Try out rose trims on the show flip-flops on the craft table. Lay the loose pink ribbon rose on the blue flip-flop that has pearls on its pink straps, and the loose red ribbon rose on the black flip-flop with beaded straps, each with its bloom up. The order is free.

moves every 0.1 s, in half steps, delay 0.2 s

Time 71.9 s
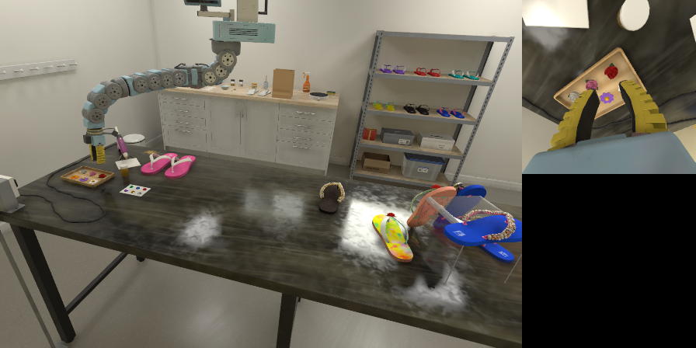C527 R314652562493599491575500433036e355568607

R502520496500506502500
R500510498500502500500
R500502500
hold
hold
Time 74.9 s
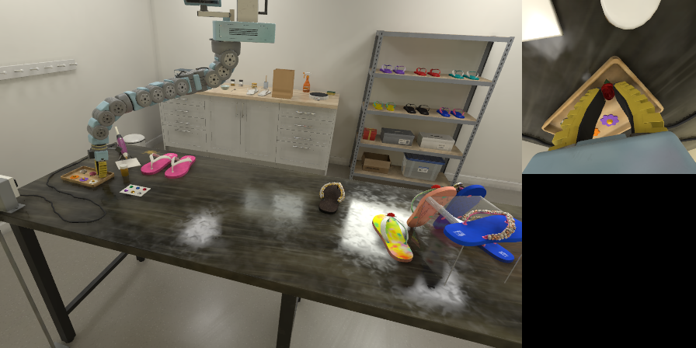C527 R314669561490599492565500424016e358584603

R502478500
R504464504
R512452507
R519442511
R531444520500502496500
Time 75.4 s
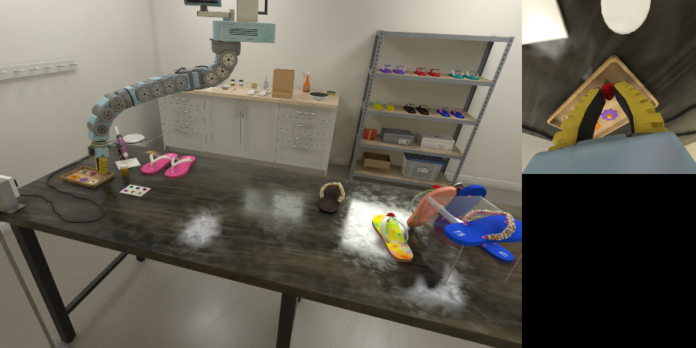C527 R315663561490599492565501424016e358578605

R536448525500504496500e514424523
R538452527e523430522
R540462529502502496500e524460530
R534470524e520488537
R529482514e516490525
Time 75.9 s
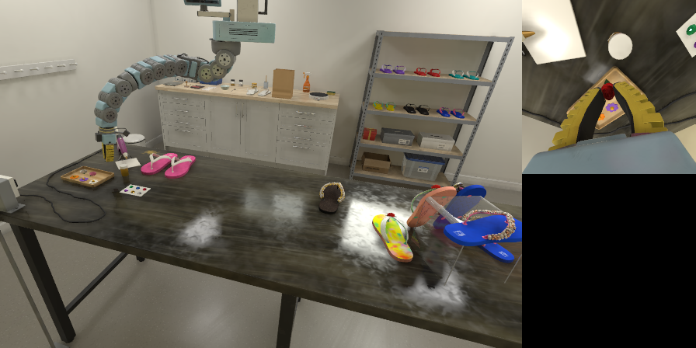C527 R324649568489599492564501423016e361557611

R518490507500500496500e510482503
R506492500e505482492
R502494498
hold
hold
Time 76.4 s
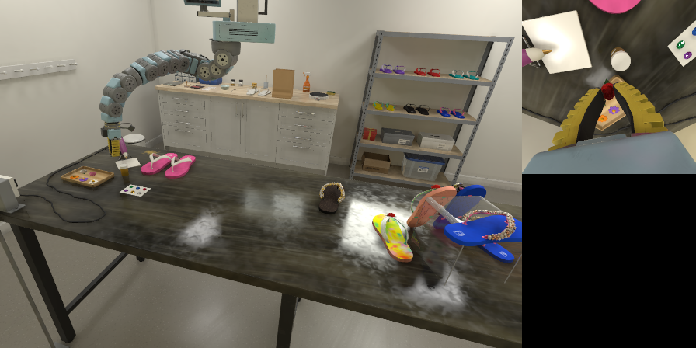C527 R329645571491599493563500423016e365552616

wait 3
B500500504
B500500511
B500500518
B500500525
B500500531
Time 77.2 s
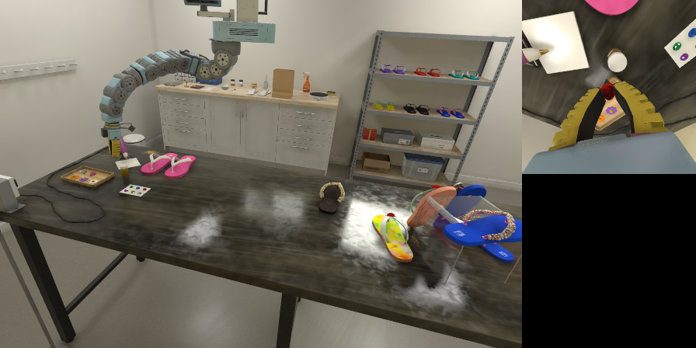C527 R331645569491599493564500424016e366552613

B500500538
B500500544
B500500550
B500500555
B500500560
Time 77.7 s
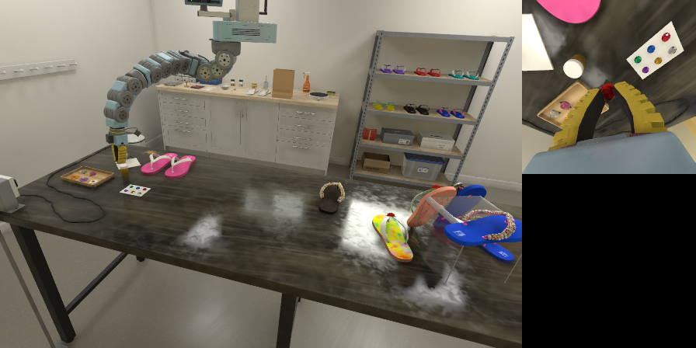C527 R346645550492599492574500433016e375552599

B500500565
B500500569
B500500572
B500500575
B500500578
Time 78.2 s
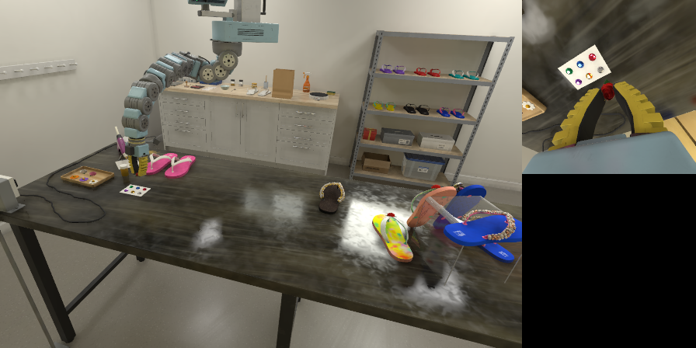C527 R380645521494599490588500452016e397552575

B500500580
B500501581
B500501581
B499500581
B500499581
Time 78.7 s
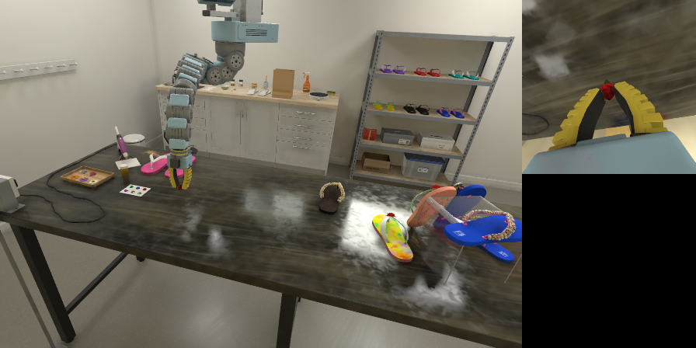C527 R438645495498599489599500484016e440552551

B501500580
B500500578
B499500575
B500500572
B501500569
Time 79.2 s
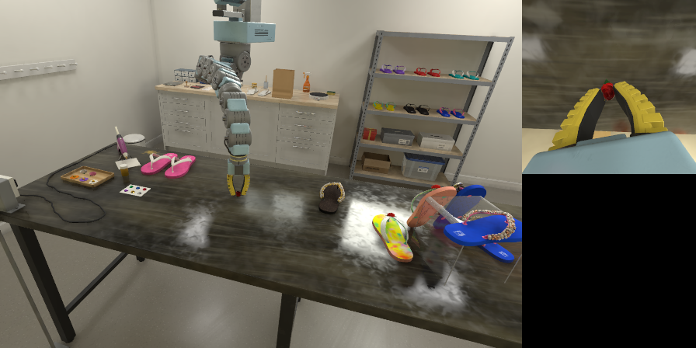C527 R495645490501599489599500515016e480552544

B500500566
B499500561
B500500555
B501500550
B500500545
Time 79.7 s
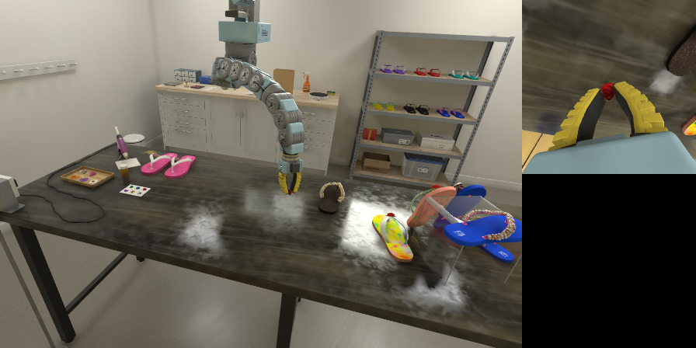C527 R539645499504599489593500538016e507552546

B499500539
B500500532
B501500525
B500500518
B499500512
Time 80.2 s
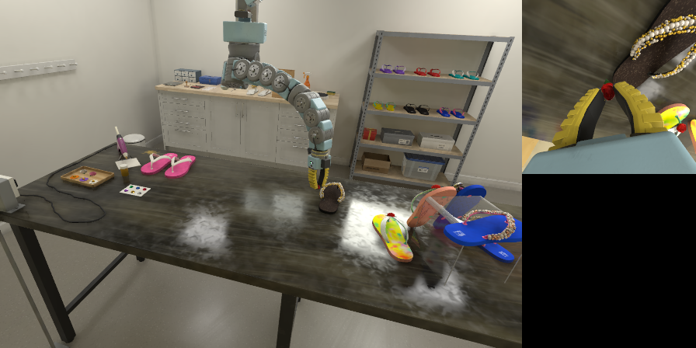C527 R567645510506599490585500553016e528552551

hold
hold
hold
hold
hold
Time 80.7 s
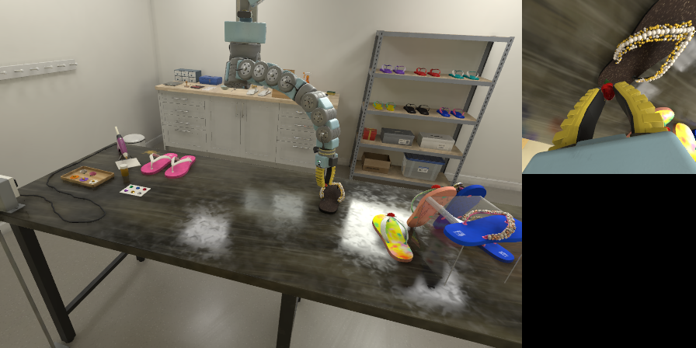C527 R573645513506599490583500556016e533552553

R504504496500496500500
R508508492500490500500e498520488
R514510490500486500500e494532486
R516512488500480500500e494536486
R516516486500474500500e502538484
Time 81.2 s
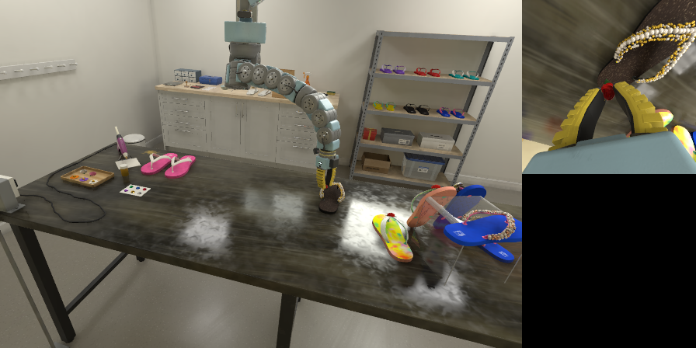C527 R574646512506599491580501560016e533554552

R512518484500470500500
R514518486500468500500
R512520488500468500500
R508524492500470500500
R506522494500474500500
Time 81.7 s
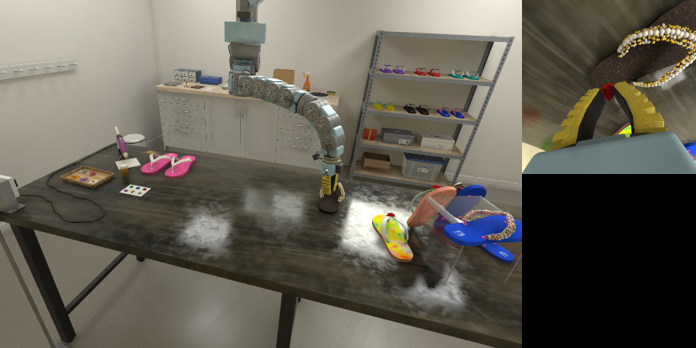C527 R578651508507600494561500579016e534563548

R504524498500478500500
R502526500500482500500
R500528500500488500500
R500530498498494500500
R500530500
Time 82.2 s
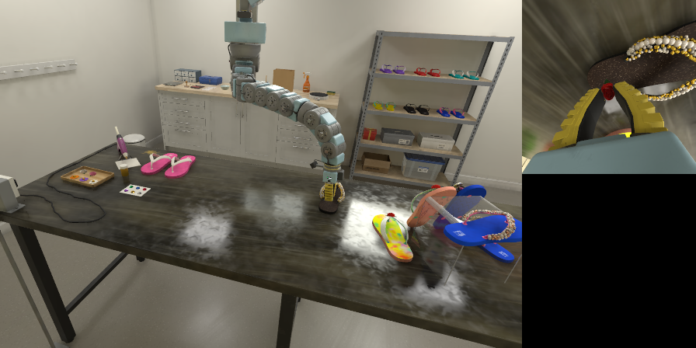C527 R580659507508600497541500591016e535573546

R500524502
R500518500500500500500
R502514500
R502510500
R500506500500500500520
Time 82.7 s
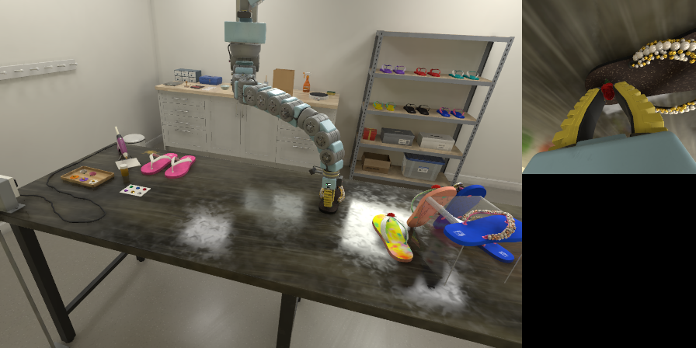C527 R580665507508600497540500592016e536576546

hold
hold
hold
hold
hold
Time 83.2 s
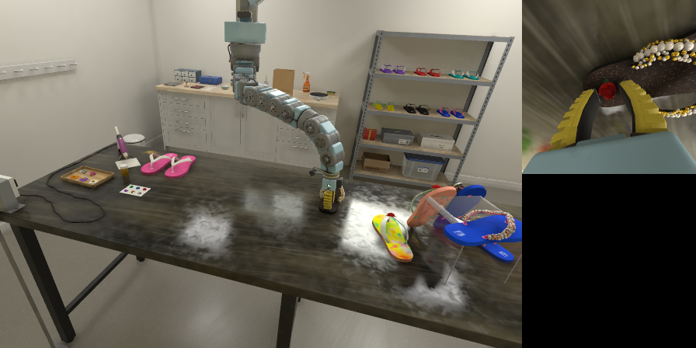C527 R580666507508600497540500592035e537578546

R500486500
R500468500
R498450498
R498438500
R500434500
R500440500
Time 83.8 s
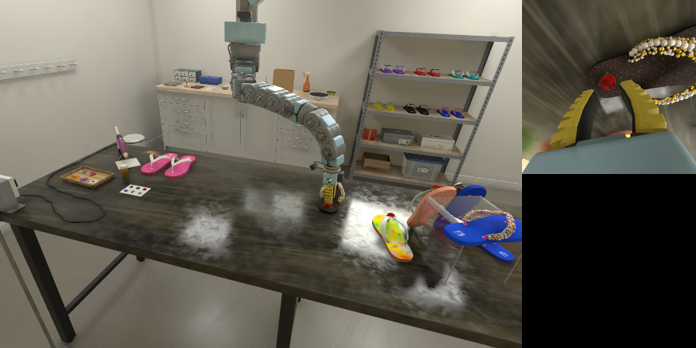C527 R580657507508600496540500592035e536573546

R500456500
R502474500
R502488500
hold
hold
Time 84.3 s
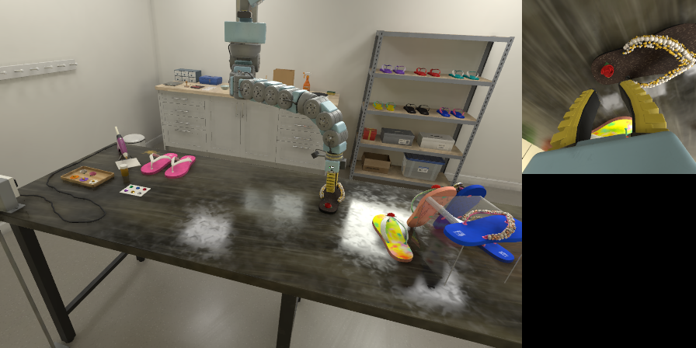C527 R580645507508600496540500592035e533564546

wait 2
B500500496
B500500489
B500500482
B500500475
B500500468
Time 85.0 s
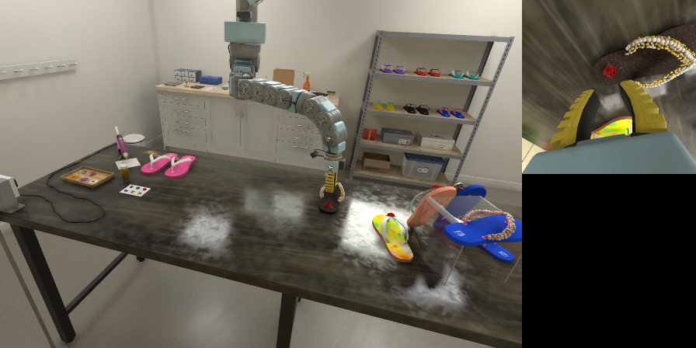C527 R577645506508600496542500591035e532564546

B500500461
B500500455
B500499449
B500499444
B500500438
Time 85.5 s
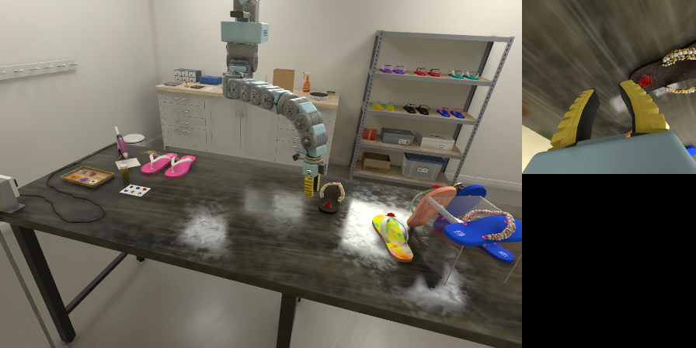C527 R553645495508600495553500585035e514564540

B500500434
B500500430
B500500427
B500500423
B500499421
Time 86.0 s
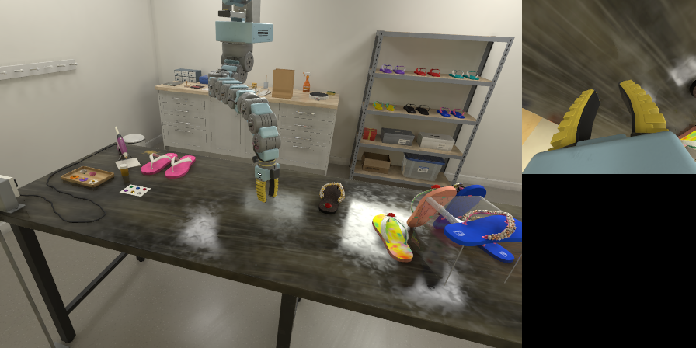C527 R501645482506600493574500567035e471564537

B500499420
B501500419
B501500419
B500499419
B500499420
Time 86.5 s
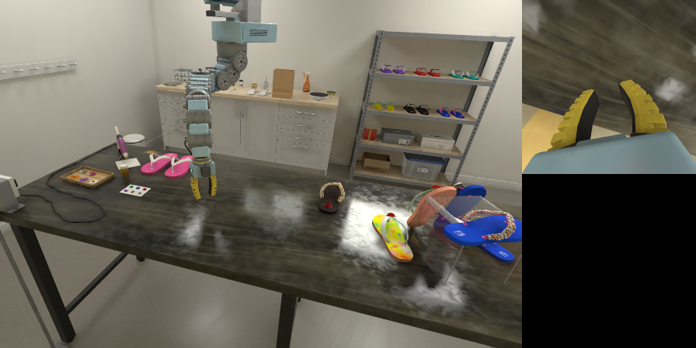C527 R440645486504600492591500541035e428564548

B500500422
B500500425
B500500428
B500500431
B500500436
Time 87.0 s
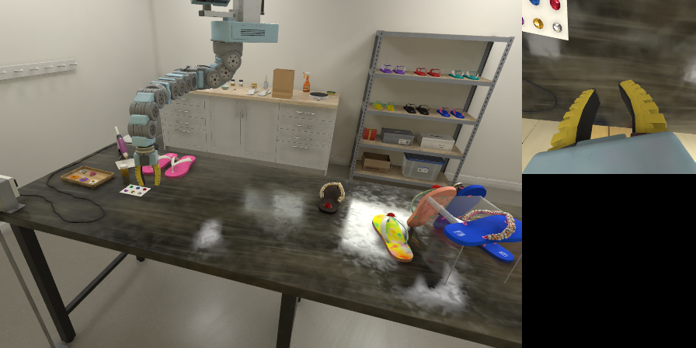C527 R390645505502600491599500514035e399564565

B500500440
B501500445
B501500451
B500499458
B500499464
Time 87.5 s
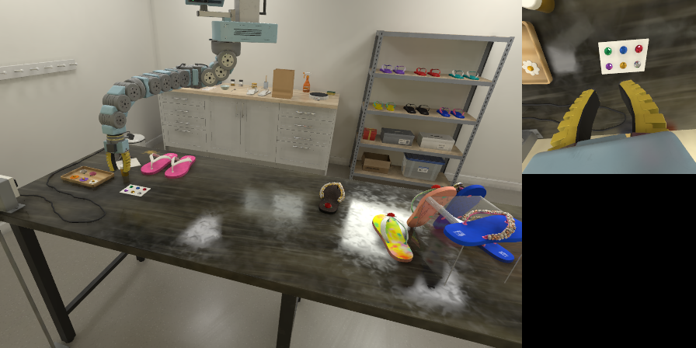C527 R351645533499600491599500490035e374564588

B500500471
B500500478
B500500485
B500500492
hold
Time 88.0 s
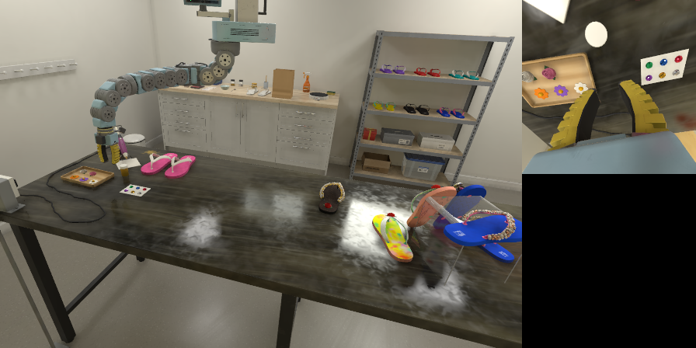C527 R333645551498600491597500477035e363564604

hold
hold
hold
R490504503
R479510507498502500500
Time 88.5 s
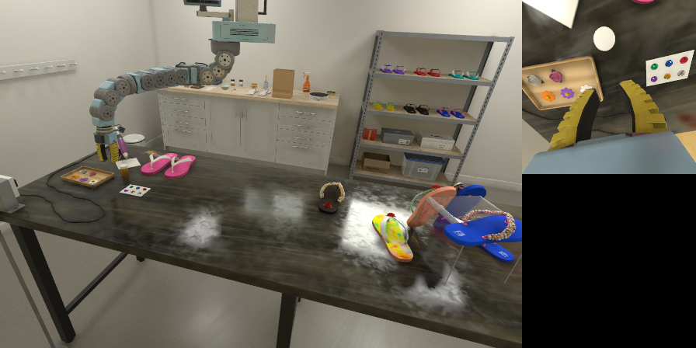C527 R331645553498600491597500475035e362564605

R466514511494506501500
R451518517492506503503
R438524524489506505500
R430528526485508506500
R427526530485508506500
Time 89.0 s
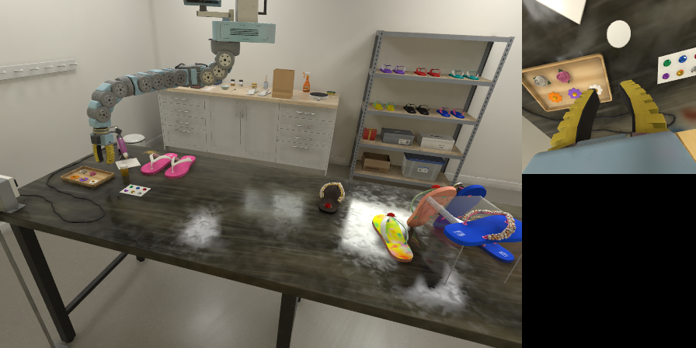C527 R322649556497599487596499472039e357569609

R432524527487508506500
R444522522489508505500
R455516520491506505500
R468510514
R480508509498502502500
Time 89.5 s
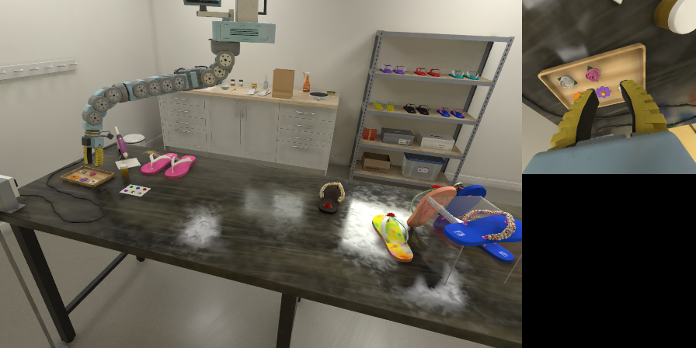C527 R306655563492597477594499466039e351577616

R492504503498502502500
hold
hold
hold
hold
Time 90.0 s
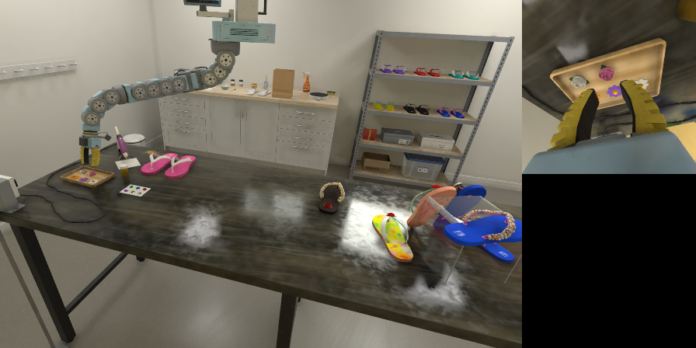C527 R301657565490596474593500464039e349580618

R500508498500504500500
R500516498502508500500
R502520498502512500500
R500520500502516500500
R500522502502514498500
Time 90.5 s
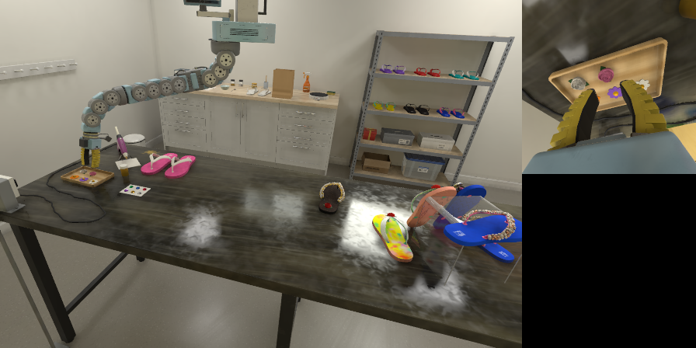C527 R301659565489596475592500461039e350581617

R500524500502510498500
R500522500500506500500
R500520500
R498516500
R498510498
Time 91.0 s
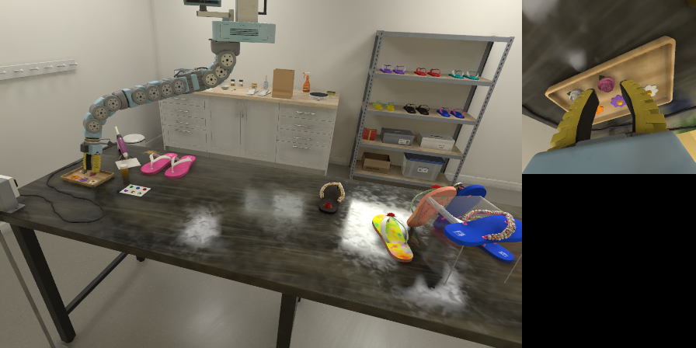C527 R301665565488597477587499451039e351584615

R498506500
R498504502
hold
hold
R500500500500500500473
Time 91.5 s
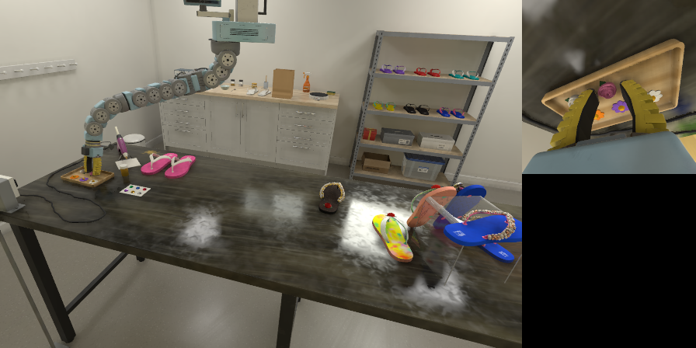C527 R301668565488597477587500451039e351587614

R500500500
hold
hold
hold
R500500500
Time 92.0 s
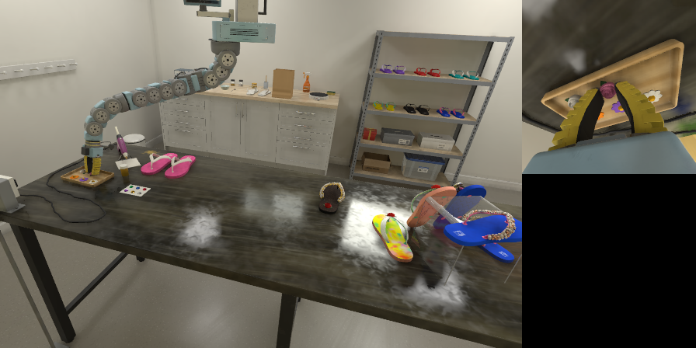C527 R301668565488597477587500451020e351587614

R500500500500500500494
hold
hold
hold
hold
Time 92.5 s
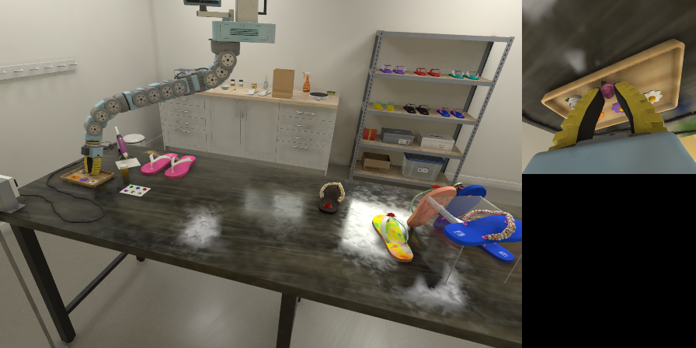C527 R301668565488597477587500451017e351587614

R500486500
R500470500
R498452500
R500438498500500500500e496448512
R503420496500504500500
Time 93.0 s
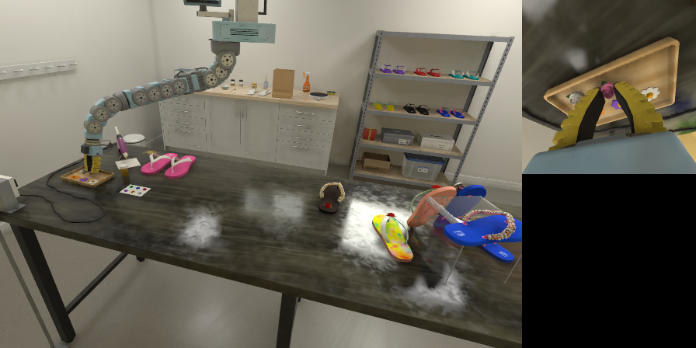C527 R301665565487597477587500451017e351584615

R504406499498506500500
R505398497496506499500
R505400495496506499500
R501398490496508499500
R503400490496510499500
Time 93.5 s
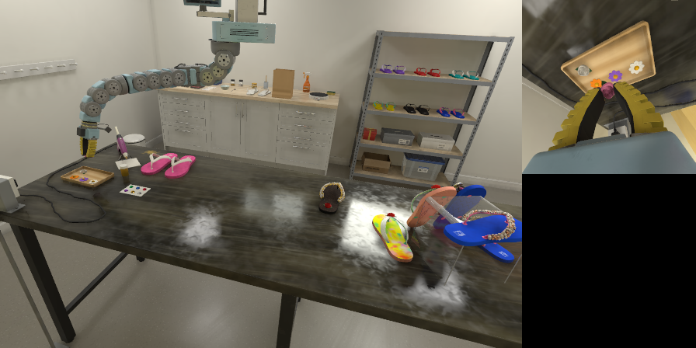C527 R301642564483596476585502447017e351566619

R503400492496508501500
R503400492496508501500
R501406492496508501500
R501412490
R503428492498504500500
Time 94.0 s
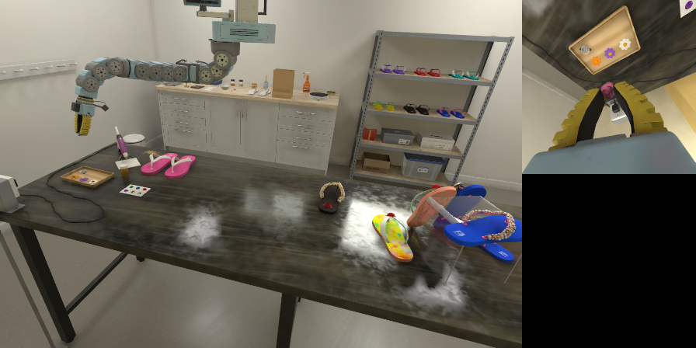C527 R302610561478594473580501440017e354550622

R501442492
R503464496
R501476496
R500488500
Re503524494
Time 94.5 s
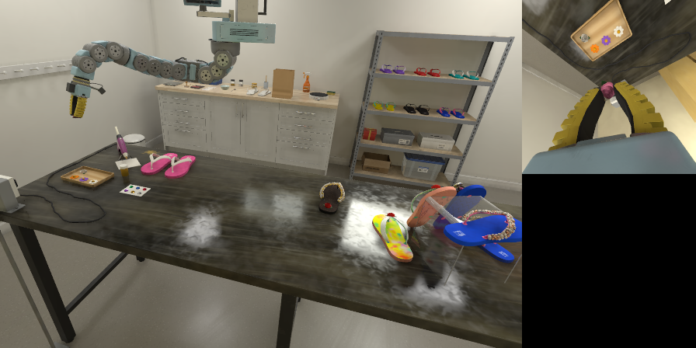C527 R302595560477593472578501438017e354544621

Re503528494
Re503528494
R500500500e503526494
Re503526494
hold
B498501501
B494503504
B489505507
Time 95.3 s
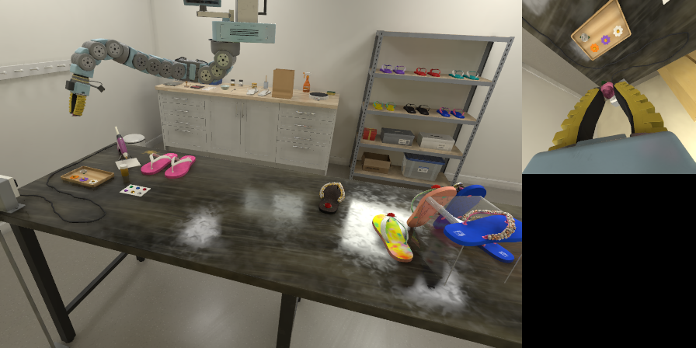C527 R302593560477593473578501438017e353543621

B484507510
B480510512
B476512515
B472513518
B468516520
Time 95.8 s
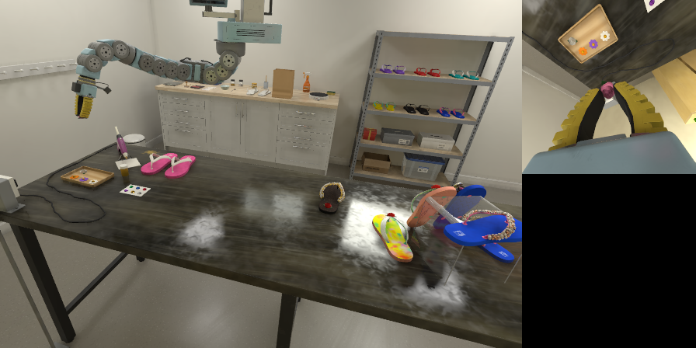C527 R315593551478593472581501441017e362543615

B464519522
B460521524
B458524527
B455527529
B452529530
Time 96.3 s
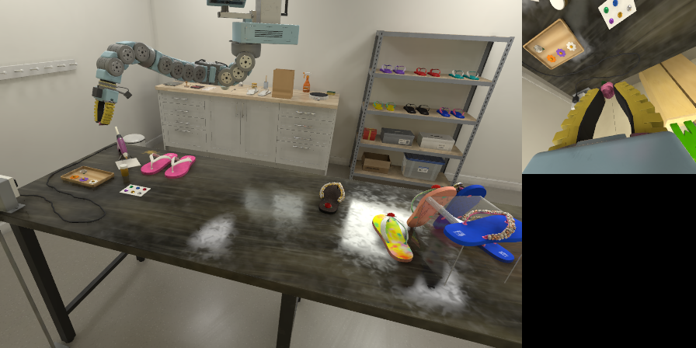C527 R348593530481593470585501448017e388543599

B450533532
B449536534
B448538535
B447541535
B446544536
